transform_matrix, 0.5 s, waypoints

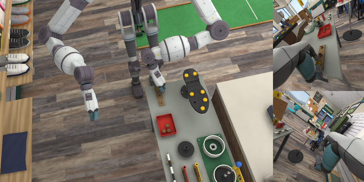R 664 -415 992, 37 -7 -93, 93 -7 37, 13, tips 24 35 134, 26 82 136, 9 54 93. L 474 -12 778, 4 1 -100, -92 -40 -4, 7, tips 24 -37 133, 27 -75 135, 9 -54 89. Base. Camera 1260 -233 2255, -48 5 -88, 25 97 -8
right matrix: 0.091 0.927 0.365 0.664 0.995 -0.070 -0.069 -0.415 -0.038 0.370 -0.928 0.992; gripper: 0.013; thumb: 0.024 0.035 0.134; index: 0.026 0.082 0.136; middle: 0.009 0.054 0.093
left matrix: 0.399 -0.916 0.035 0.474 -0.917 -0.399 0.011 -0.012 0.004 -0.037 -0.999 0.778; gripper: 0.007; thumb: 0.024 -0.037 0.133; index: 0.027 -0.075 0.135; middle: 0.009 -0.054 0.089
base: 0.000 0.000 0.000

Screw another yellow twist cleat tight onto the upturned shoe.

right matrix: 0.091 0.926 0.365 0.664 0.995 -0.070 -0.069 -0.415 -0.038 0.370 -0.928 0.992; index: 0.025 0.081 0.136; middle: 0.009 0.054 0.092
left matrix: 0.399 -0.916 0.035 0.475 -0.917 -0.399 0.011 -0.010 0.004 -0.037 -0.999 0.796; gripper: 0.000; thumb: 0.025 -0.040 0.132; index: 0.028 -0.071 0.134; middle: 0.009 -0.054 0.081
base: 0.000 0.000 -0.001
